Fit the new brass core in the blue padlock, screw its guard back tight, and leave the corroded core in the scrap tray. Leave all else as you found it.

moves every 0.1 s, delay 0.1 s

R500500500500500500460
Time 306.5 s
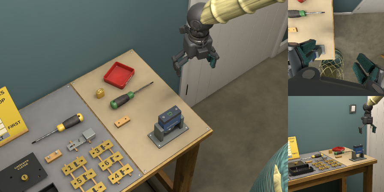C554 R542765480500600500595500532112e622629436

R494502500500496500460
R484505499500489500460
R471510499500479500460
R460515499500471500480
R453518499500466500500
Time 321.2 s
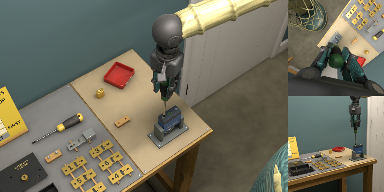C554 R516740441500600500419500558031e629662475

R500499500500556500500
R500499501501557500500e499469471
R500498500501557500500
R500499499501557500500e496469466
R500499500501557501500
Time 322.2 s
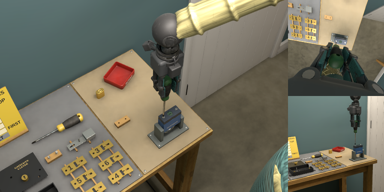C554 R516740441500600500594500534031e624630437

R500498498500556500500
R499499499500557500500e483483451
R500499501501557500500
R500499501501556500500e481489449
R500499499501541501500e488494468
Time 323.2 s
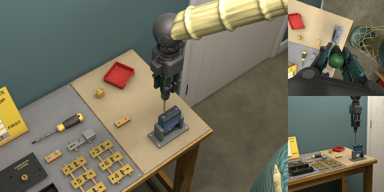C554 R516740441500600500561500421031e614620407

hold
R500501500
R500503499e502502508
R500505498e503503513
R500507500500499500500e502503514
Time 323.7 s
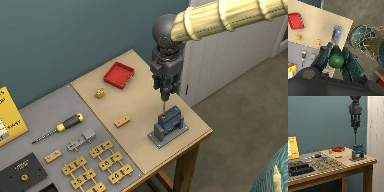C554 R516741440500600500561500421031e614621409

R500506500500482500500e507506525
R500503500500459500500e515510541
R501503501499446500500
R500503502498442499500e518520556
R500504501498445499500
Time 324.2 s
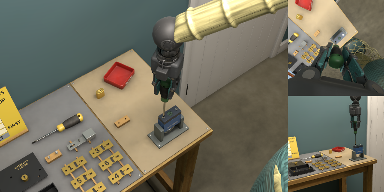C554 R516742441500600501596500471031e619624424

R500504500499451500500e512523545
R500504499499453500500e509520535
R500504499498448500500
R499504500498444499500
R499505500498442499500e507532544
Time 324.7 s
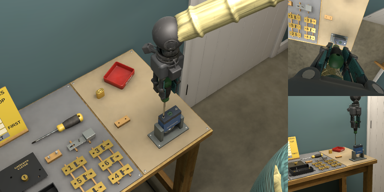C554 R516741441500600501570499571031e626638450

R500505499498442500500e507536544
R501505499498442500500e506537541
R500505500498441499500e504537538
R500505500497442499500e502537534
R500505500498444499500e501536530
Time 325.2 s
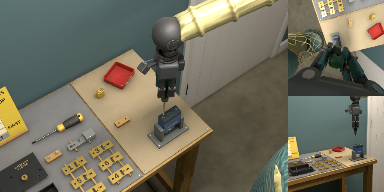C554 R516741441500600501468499595031e629655469

R500505499498444499500e500536528
R500506499498444499500e499535525
R500506499498444499500e499534523
R500506499498444499500e498534521
R500506499498445499500e497533519
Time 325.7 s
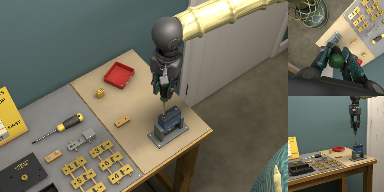C554 R516741441500600502402499519031e628671481

R500506499498446499500e497532517
R500506499498447499500e496531515
R500506499498447499500e496530514
R500504500498457499500e497523510
R500498500499478499500e499511505
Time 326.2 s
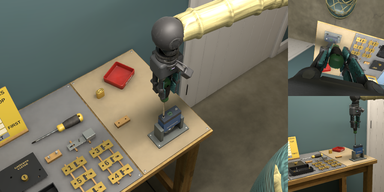C554 R516741441500600501423500436031e627683487

R501495499499503500500
R501495499500530500500e503485494
R500498499500547500500e503477490
R499499499500552500500e504473487
R500499500501554500500e504472486
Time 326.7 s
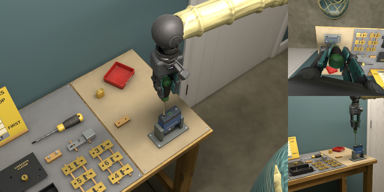C554 R516740441500600500404500471031e627680485

R501499500501554500500
R501499500500554501500e504472483
R500499499500555501500e503473482
R500499500501555500500e501472480
R500499500501555500500
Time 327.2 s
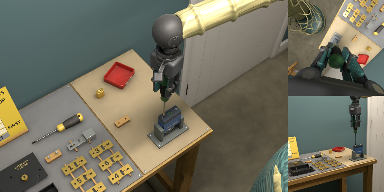C554 R516740441500600500434500575031e629661474

R500499499500556500500e500469475
R500499499500557500500
R500499501500558500500e498469470
R500499500501557501500e497470468
R500499499501557501500
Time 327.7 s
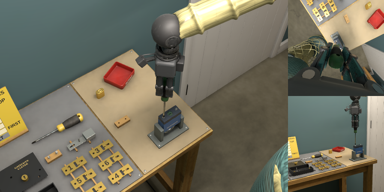C554 R516740441500600500536500593031e628644458

R501498499500557500500e493470461
R501498500500556500500e492475464
R500499501501552500500e493481470
R500500500501547500500
R500499500500547500500e491482465
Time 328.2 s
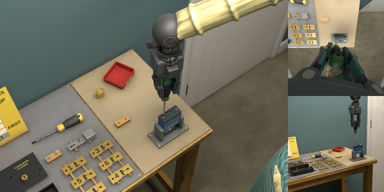C554 R516740441500600500597500526031e625632442

R500499499500551501500
R500499499501555501500e485481453
R500499499501557500500
R500499500500549500500e484489459
R500499500500528500500e493496482
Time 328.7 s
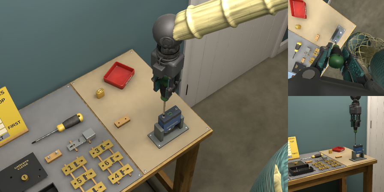C554 R516740440500600500573500432031e618622418

R501499501500510500500
Re501501503
hold
R499500499500500500500
hold
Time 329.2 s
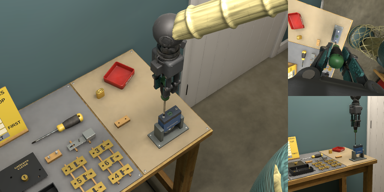C554 R516740440500600500561500421031e617621414

R500502500
R500506500e500503507
R500508499500491500500e503506519
R500505500500468500500e511510535
R501503500499450500500e516516548
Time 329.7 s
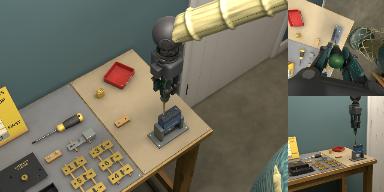C554 R516742440500600501570500429031e617623418

R501503501498443500500e518521554
R500503501498442500500e516525554
R499503501499442500500e513528552
R499504500499441500500
R499504500498441500500e510533547
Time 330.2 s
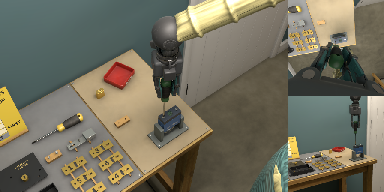C554 R516741441501600501596499528031e625633443

R500504500498441500500e509536547
R500504500498442500500e508537543
R500504500497442500500e505537539
R500505499497442500500e503537536
R500505499498442499500e502537533
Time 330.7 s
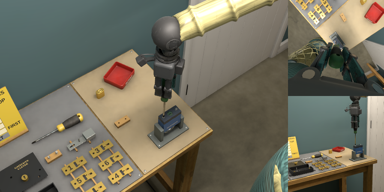C554 R516741441500600502507498600031e629653467

R500505499498443499500e500537530
R500505500497444499500e500536527
R500505500497444499500e499535524
R500505499498444499500e498534522
R500505498498446499500e497533520
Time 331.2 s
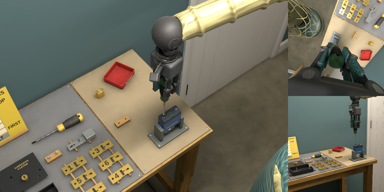C554 R516741441500600501416499555031e628670480

R500505499498446499500e497531517
R500505499498446499500e495531515
R500505499498447499500e497531515
R500506499498447499500e496530513
R500506499498447499500e496528512
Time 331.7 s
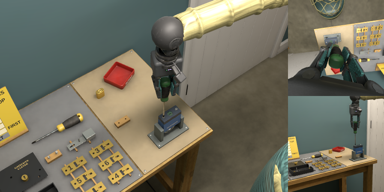C554 R516741441500600501405500468031e627681486

R500503499499458499500e496521508
R500497499499480499500
R500495500499507500500
R501495499500532500500e504485495
R501498499500547500500e504480492
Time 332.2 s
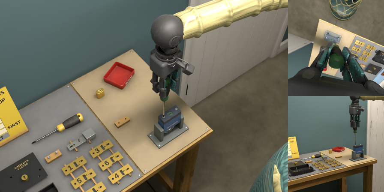C554 R516740441500600500421500439031e626687488

R500500500500551500500e504476490
R500499500501552500500e504475489
R500498499501553500500
R500499499500554501500e504472485
R500499500500555501500e504474485
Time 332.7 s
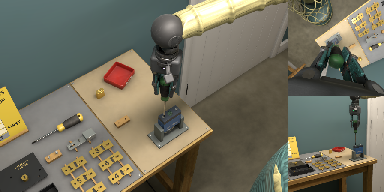C554 R516740441500600500405500532031e628674482

R500500501501555500500e503472483
R500499500501554500500
R500499499500554500500e501470478
R500498499500555500500e501472477
R501499500501557500500e500470474
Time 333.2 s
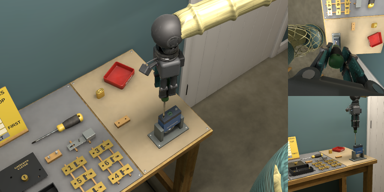C554 R516740440500600500481500598031e629658472

R501499500501557500500
R500499499500557501500e497468468
R500498499500557501500e496470466
R500499501501557500500e494471463
R500499500501553500500
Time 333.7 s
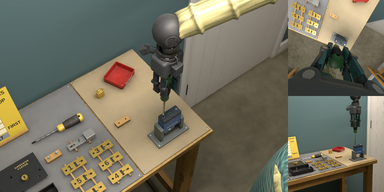C554 R516740441500600500585500553031e627638451

R500499499500547500500e494481471
R500499499500546500500e494485475
R500499501500550500500e491481466
R500499500501555500500e488478456
R500498498501557500500
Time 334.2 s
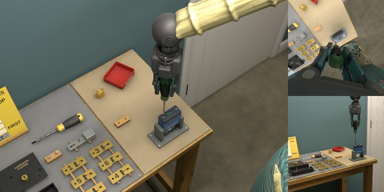C554 R516740441500600499596500471031e624629437

R500499499501551501500e486483455
R500499501500530501500
R501500501500512500500
hold
hold
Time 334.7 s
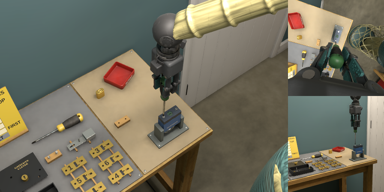C554 R516740441500600500560500420031e618622419

hold
hold
R500504501
R500508500500496500500
R500507500500476500500
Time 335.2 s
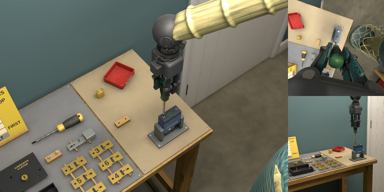C554 R516741440500600500561500421031e618623419

R501503500500454500500e514515543
R501502501499443500500
R501502502498442500500e516526554
R500503501498442500500
R499503500499441500500e511531549
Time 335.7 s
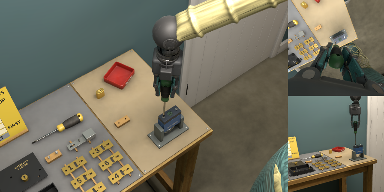C554 R516741441500600501600500499031e624630438

R499503500499441500500e509534548
R499503500498442500500
R500504500498442500500e506536541
R500504499498442500500e505538540
R500504500498443499500e503537536
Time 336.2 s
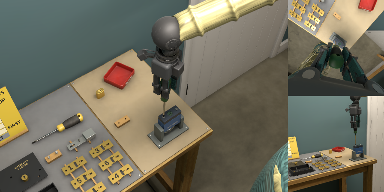C554 R516741441500600502535498593031e629650464

R500504500498443499500e502536532
R500504499498444499500e501535528
R500504499498444499500e500535526
R500504500498445499500e499534524
R500504500498444499500e498534522
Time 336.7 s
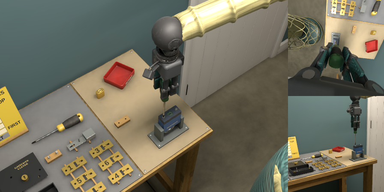C554 R516741441500600501436499577031e629667478

R500505499498445499500e497533519
R500505499498446499500e497531517
R500505499498447499500e496530515
R501505499498447499500e496530514
R501505499499447499500e496530513
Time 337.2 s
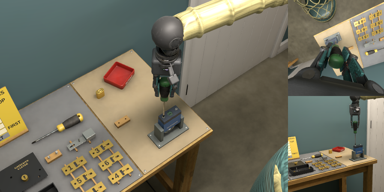C554 R516741441499600501401500485031e627681486

R500505499499447499500e495529512
R500504500499452499500e495524509
R500499500499471499500e497514505
R500495500499495499500
R500494500500523500500
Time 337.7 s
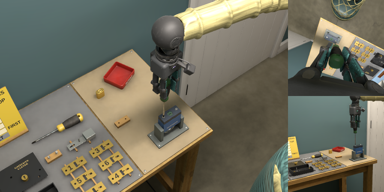C554 R516740441500600500430500429031e626690490

R500496499500543500500e504478492
R501498499500551500500e504478491
R500500500500552500500e505476490
R500500500501553500500e504475488
R500499499501554500500
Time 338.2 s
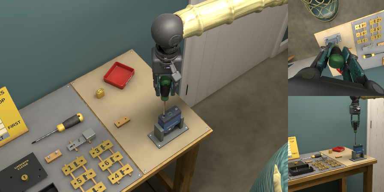C554 R516739441500600500401500515031e628677484

R500499499501554501500e504472485
R500498500500554501500
R501499500500554500500e503473483
R500499500500555500500
R500500499501555500500e501470478
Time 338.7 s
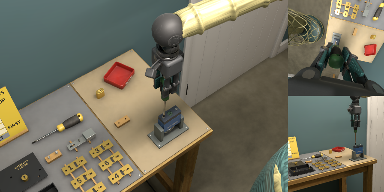C554 R516739441500600500463500593031e629661474

R500499499501556500500
R500499500500557500500e500469473
R500498500500557501500e499471472
R500499500501557501500
R501499500501557500500e495469464
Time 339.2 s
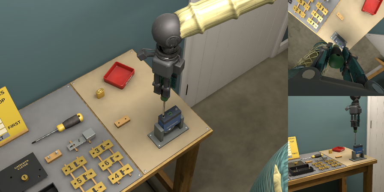C554 R516740441500600500565500576031e629644458

R500498499500557500500
R500499500500557500500e492472460
R500499500500557500500e491474458
R500499499501557500500e489475455
R500498500501558500500
